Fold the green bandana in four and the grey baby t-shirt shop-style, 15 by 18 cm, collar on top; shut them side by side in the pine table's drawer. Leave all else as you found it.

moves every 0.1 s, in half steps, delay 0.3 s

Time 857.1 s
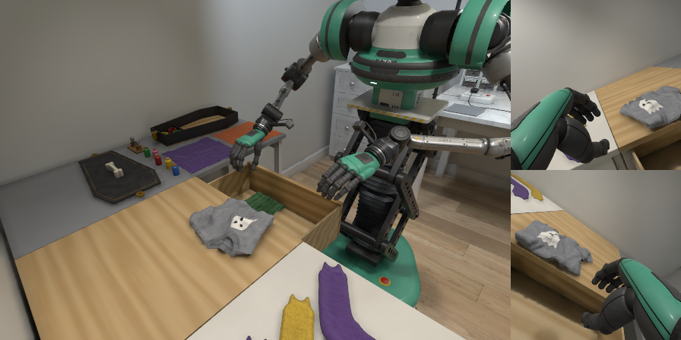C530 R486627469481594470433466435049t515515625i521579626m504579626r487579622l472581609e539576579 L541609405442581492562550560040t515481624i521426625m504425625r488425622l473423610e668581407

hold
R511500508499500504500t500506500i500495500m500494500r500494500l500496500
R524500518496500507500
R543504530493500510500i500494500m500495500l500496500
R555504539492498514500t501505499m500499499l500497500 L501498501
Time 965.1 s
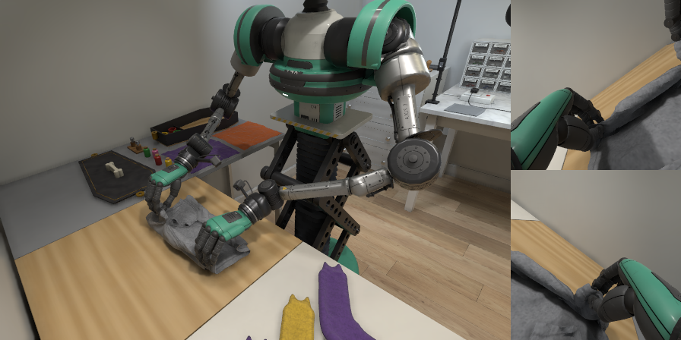C530 R428627412473588461443453433000t516543622i520557624m504555625r487552621l473554609e464589532 L462635376451581468564558551000t516457622i522444626m503446624r488450622l472448609e577579379

R520520517493500504500 L509508508493500510500
R519522515493500504500 L509508508493500510500
R516522515494502506500 L507506507494500509500
R513520513496502504500 L504506504494500506500
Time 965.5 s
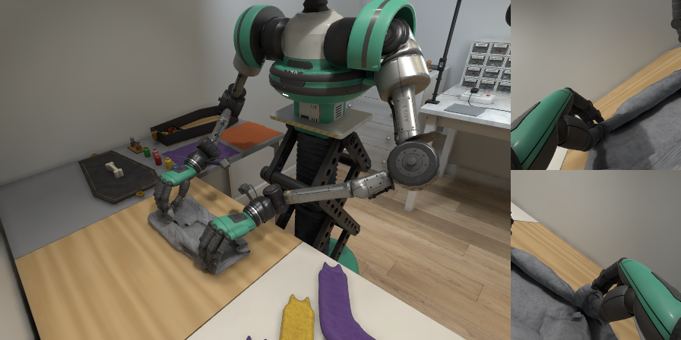C530 R432630416469585458444448436000t516543622i520557624m504555625r487552621l473554609e470591536 L463636378446576464560565547000t516457622i522444626m503446624r488450622l472448609e578581381

R510516510497500503500 L503504503496500504500
R506510506499500501500 L503502503497500503500
L501502501
hold
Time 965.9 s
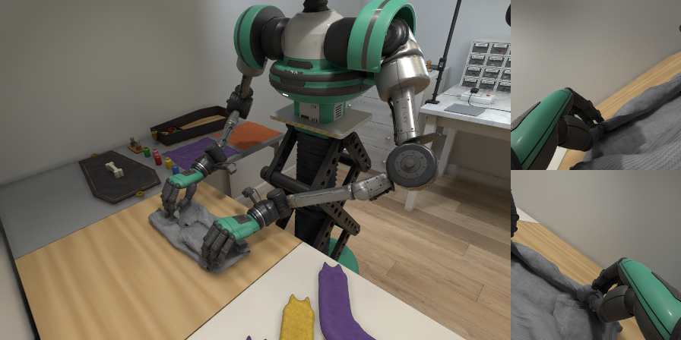C530 R435634419466582454445443439000t516543622i520557624m504555625r487552621l473554609e478593539 L464637379442572461556570545000t516457622i522444626m503446624r488450622l472448609e579583383

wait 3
R503504503
R504506504t501511496i500491497 L500500500
R504506504t501506498i500494498m500498499r500502500l500502500 Lt500492497i498508497m501501499r500498500l500498500
Rt500497501i500499500m500503500r500506500l500507500 Lt499502500i499501498m501497500r500493500l500493500
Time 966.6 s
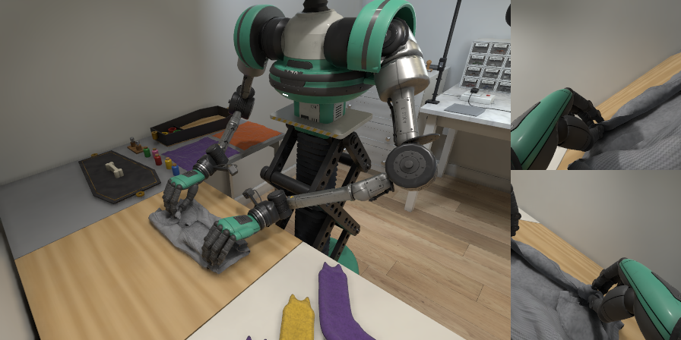C530 R435634419466582454445443439000t516543622i520557624m504555625r487552621l473554609e480593539 L464637379442571460556570544000t516457622i522444626m503446624r488450622l472448609e579583383

R500500500t499490503i500503501m500506501r500509500l500506500 L500498500t499509502i499497500m500494501r500492500l500491500
Rt499489503i500504501m500506501l500507500 Lt499510502i500496500m500495501r500492500
Lm500496501l500495500
Rt500497500l500503500 Lm500499500
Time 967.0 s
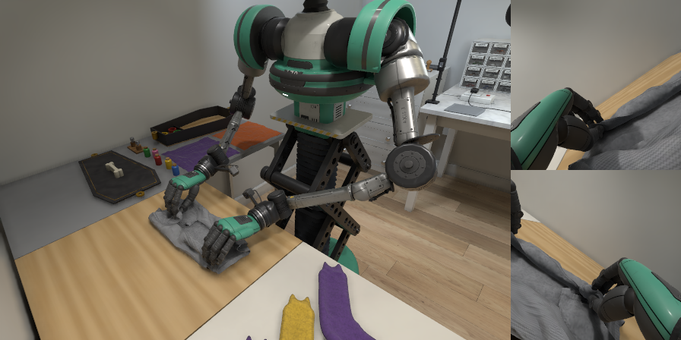C530 R436635420466582454445443439000t516542622i521558625m504556625r487554621l473556609e481594539 L464637379442571460556570544000t516458622i521443625m504445624r488447621l472445609e579583383

Lt500501500
Rt500499500i500501500m500501500r500501500l500502500 Lt500502500i500498500m500498500r500497500l500497500
R500498500t500496500i500504500m500504500r500504500l500504500 L500498500i500497500m500497500
Rr500504500 L500496500t500502500
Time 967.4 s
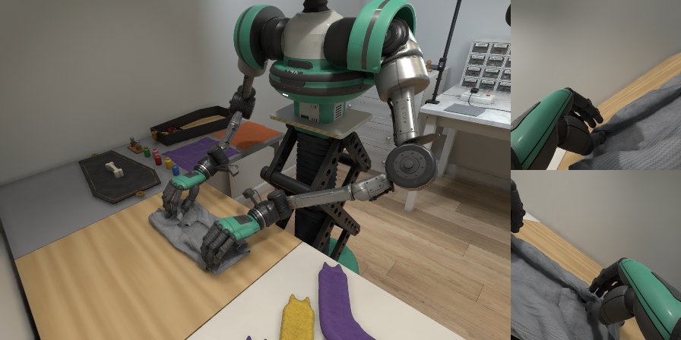C530 R436635420466582454445443439014t515532625i521561626m504561626r487561621l473563609e481594539 L464637379442571460556570544013t515467624i521440625m504440625r488439621l472437609e579583383

R500498500 Lr500499500
hold
R501498501 L501500501
R504498501 L504498504
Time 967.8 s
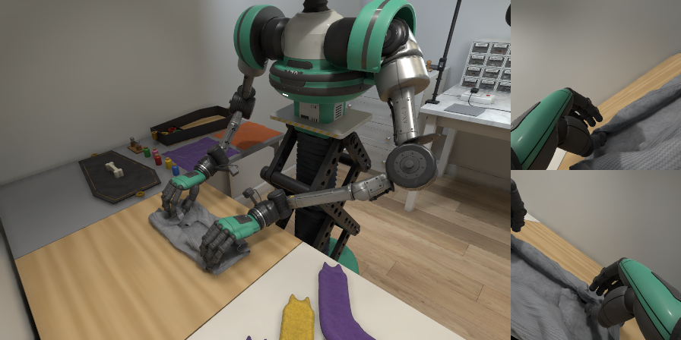C530 R436635420466582454445443439021t515529625i521565626m504565626r487565622l473567609e481594539 L464637379442571460556570544017t515469624i521437625m504437625r488437621l472435609e579583383

R507496504 L507498507
R510494507 L507496510
R509492511 L509492511501500499500
R507488513t500498500i500501500m500501500r500502500l500502500 L513488513t500502500i500498500m500498500r500498500l500498500
R506482514501498499500 L514486511503504494500
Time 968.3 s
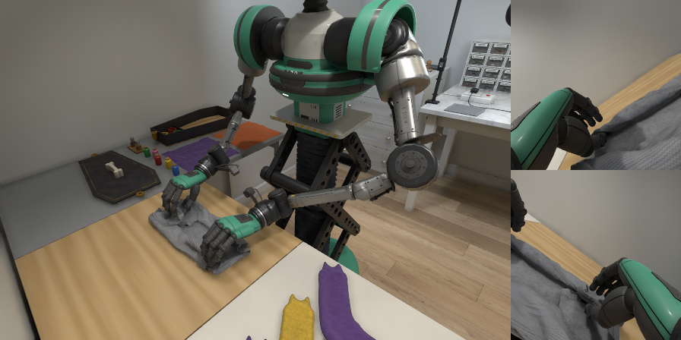C530 R436635420466582454445443439022t515528624i521565626m504565626r487566622l473568609e482593540 L465637379442571460556570544018t515469624i521437625m504437625r488436621l472435609e580583383

R504478515504494499500t500499500 L517484511504508493500
R500472517506492497500 L519476512507512490500
R493466518507492496500 L521474512507512487500
R489462520507490496500 L521470507507512487500
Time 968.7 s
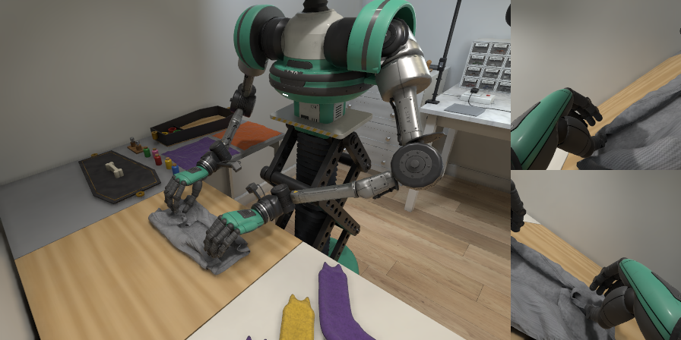C530 R438632423466582454445443438024t515527624i521566626m504566626r487567622l473569609e481592543 L467635382443572462557569544021t515471624i521435625m504435625r488435621l472433609e582582383

R489464523510488496500t500498500i500502500m500502500r500501500l500502500 L520470503507514487500t500503500i500498500m500497500r500497500l500497500
R488468524510484496500t500494500i500506500m500506500r500505500l500505500 L518470496505518486500t500504500i500496500m500496500r500496500l500495500
R485472524511480497500r500505500l500505500 L517472491504522484500
R479474524511474497500 L518474487504524482500
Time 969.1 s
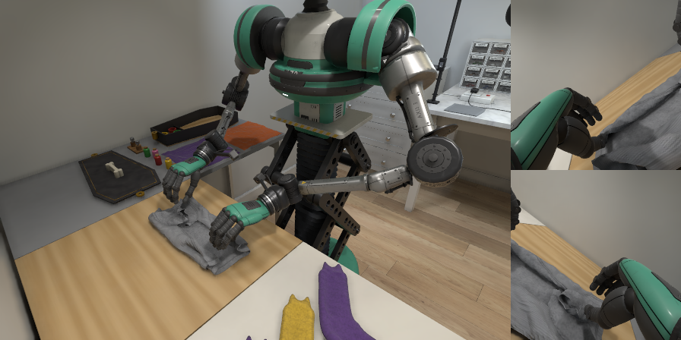C530 R437626426471585456448447433024t515527624i521566626m504566626r487568622l473569609e472585548 L472630384446578470566562542022t515471624i521435625m504435625r488434622l472433609e588577378

R478476526511472497500 L521474484504524482500
R474474530511472497500 L522474483504524482500
R472476531513474496500 L524474481504524482500
R468478533513474496500 L524474478504524482500
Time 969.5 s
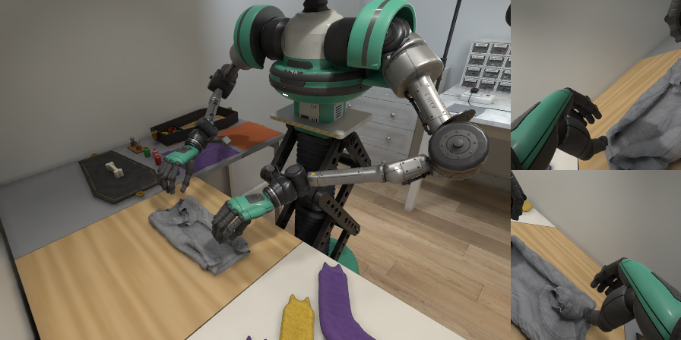C530 R435621431479589459457454422036t515521624i521572626m504572626r487572622l473574609e459572554 L475625383451585479578553534029t514475624i521431625m504431625r487431622l472428609e593568372

R468480533513474496500 L525476477505524483500
R469484532510478498500 L522480477505522486500
R472486526508482497500 L518482479504518487500
R478492523507486498500 L514486483501514490500
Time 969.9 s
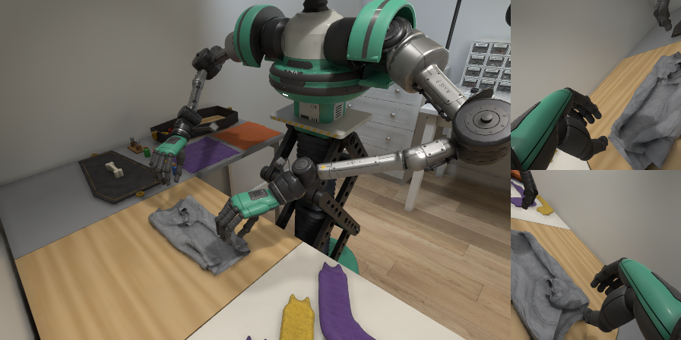C530 R430617437488592464472462412036t515521624i521572626m504572626r487573622l473575609e447552556 L480620380460591489588542521029t514475624i521431625m504431625r487430622l472428609e598556367

R480490517504488499500 L511488486501510493500
R487496513504492499500 L508494491503506494500
R494496503501496499500 L506496494
Le496488496
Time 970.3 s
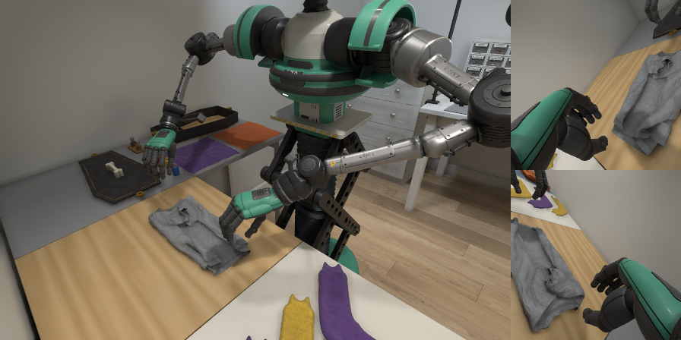C530 R424614444494595469485468406036t515521624i521572626m504572626r487573622l473575609e442538556 L485616376467594496594533509029t514475624i521431625m504431625r487430622l472428609e600545364

hold
hold
hold
B500499500
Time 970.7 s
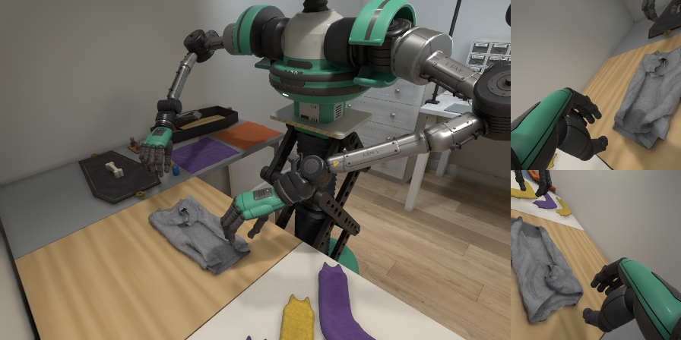C530 R423614445495595469487469406036t515521624i521572626m504572626r487573622l473575609e442538556 L486616375469595498595531508029t514475624i521431625m504431625r487430622l472428609e600543364

B500492500
B500481499
B501473499
B501474499
B501485500
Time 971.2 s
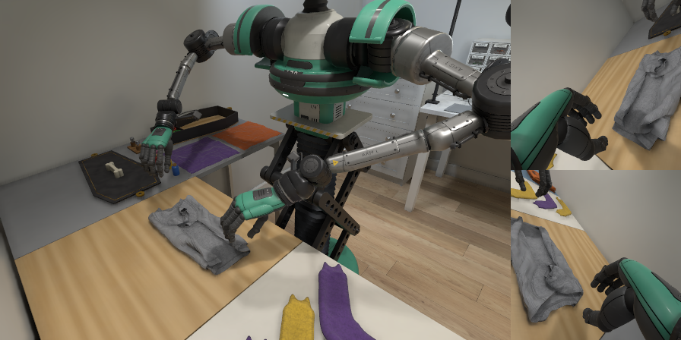C530 R423613445495595470487469406036t515521624i521572626m504572626r487573622l473575609e442538557 L486616375469595498595531508029t514475624i521431625m504431625r487430622l472428609e599542364

hold
hold
hold
L501500499500502500500
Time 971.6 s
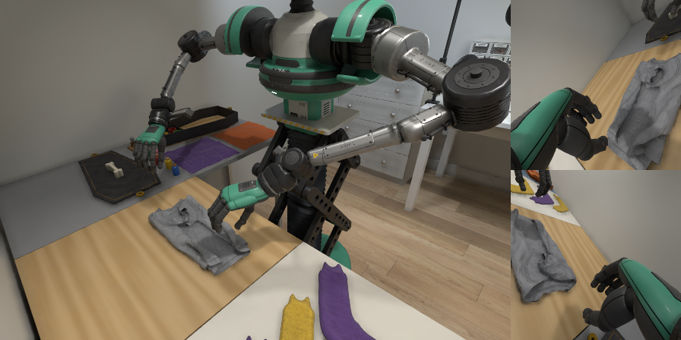C530 R414614453496595469487469406036t515521624i521572626m504572626r487573622l473575609e435538563 L477615384470595497595531507029t514475624i521431625m504431625r487430622l472428609e592542371

R493502507
L494498506
hold
hold
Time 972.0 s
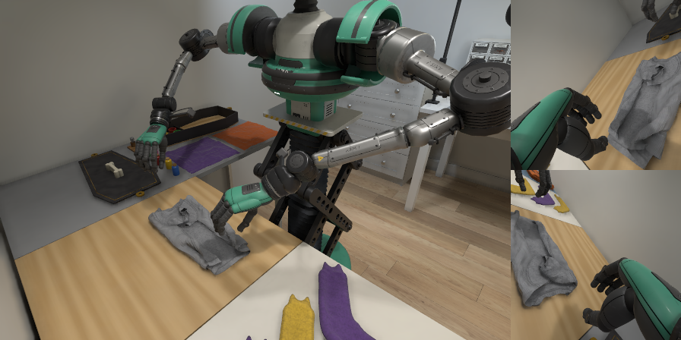C530 R417613451495595470487469406036t515521624i521572626m504572626r487573622l473575609e435538563 L480616381469595498595531507029t514475624i521431625m504431625r487430622l472428609e593542370

hold
hold
R499502504500496500500 L489498506500504497500t501503500i500498500m500497500r500497500l501498500
R500502506503492500500 L478496509500508497500
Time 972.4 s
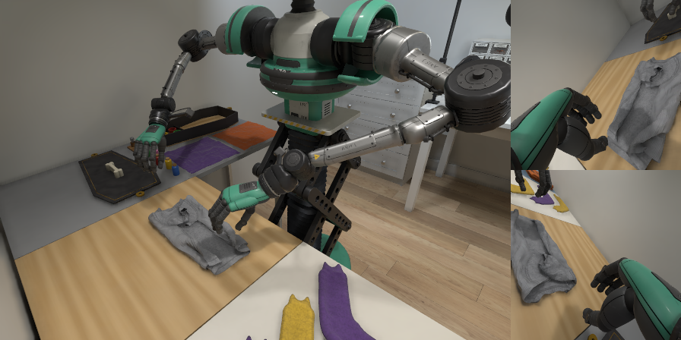C530 R415613452496595469487469406036t515521624i521572626m504572626r487573622l473575609e435538563 L478616382469595498595531507029t514475624i521431625m504431625r487430622l472428609e592542370

R501502504504486501500 L463492512500512494500i500498500
R504504504506480500500 L455492515498516493500t500501500l500499500
R506506506506474500500 L444490521498522490500
R507506507507472498500 L438492524498524490500
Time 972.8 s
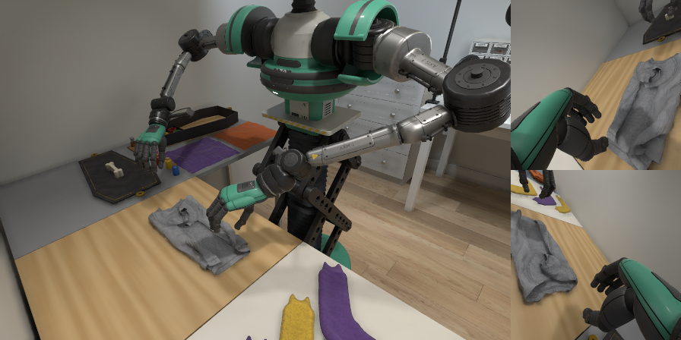C530 R416614452496595470490470405036t515521624i521572626m504572626r487573622l473575609e435537563 L477615383470595499595530504033t515477624i521429625m504429625r487428622l473426609e590541369

R509506506506470500500 L435492526498524487500
R509506506506470500500 L435496529498524487500
R509508503507470501500 L437496531500526489500
R507508501508470500500 L438496529498524490500
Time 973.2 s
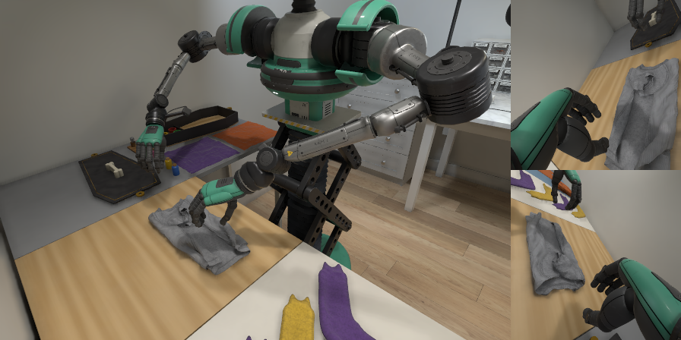C530 R417615453501596474505474404036t515521624i521572626m504572626r487573622l473575609e435539562 L466614387476597502597524491035t515478624i521428625m504428625r487428622l473426609e574534366

R507510501507474501500 L440494525496518490500e360410567
R508510500504478501500 L441498529496516490500e398456560
R513510496504480501500 L443506539497514492500e423496545
R514508494504482501500 L441508543498512493500e427506546
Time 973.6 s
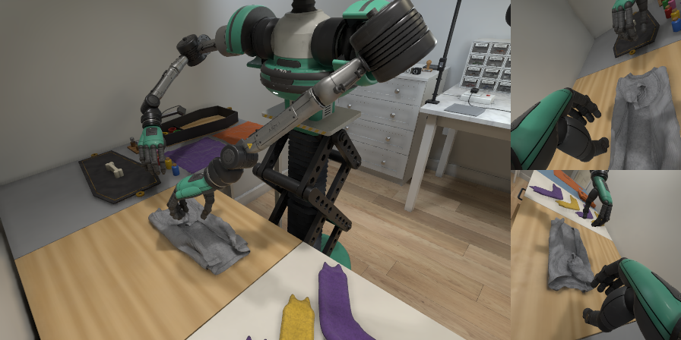C530 R419616454505598479525478406036t515521624i521572626m504572626r487573622l473575609e433542559 L454614393484599505595517474035t515478624i521428625m504428625r487428622l473426609e546514371

R515512493504482501500 L443512548497512494500e433512546
R518514493504482501500 L444516552497512494500e437516548
R520512491503482503500e496508487 L443516553497512494500e441524549
R520512491503482503500 L444518552496510493500e446530550
